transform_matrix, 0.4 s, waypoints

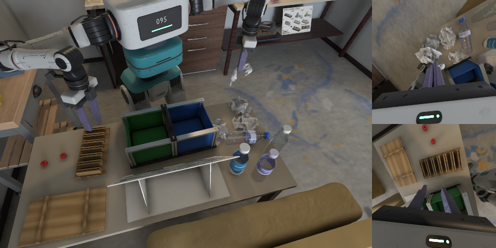R 290 -413 1001, 9 -11 -99, -63 76 -15, 49. L 398 251 1038, 0 -1 -100, 76 -65 0, 2. Base. Camera 892 -409 1616, -50 36 -79, 58 82 1
right matrix: -0.768 -0.634 0.095 0.290 -0.641 0.760 -0.110 -0.413 -0.002 -0.145 -0.989 1.001; gripper: 0.049
left matrix: 0.650 0.760 -0.002 0.398 0.760 -0.650 -0.010 0.251 -0.009 0.005 -1.000 1.038; gripper: 0.002
base: 0.000 0.000 0.000

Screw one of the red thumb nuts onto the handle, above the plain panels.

right matrix: -0.417 -0.906 0.070 0.238 -0.909 0.416 -0.036 -0.528 0.004 -0.079 -0.997 1.001
left matrix: 0.650 0.760 -0.002 0.398 0.760 -0.650 -0.008 0.251 -0.008 0.004 -1.000 1.038; gripper: 0.000
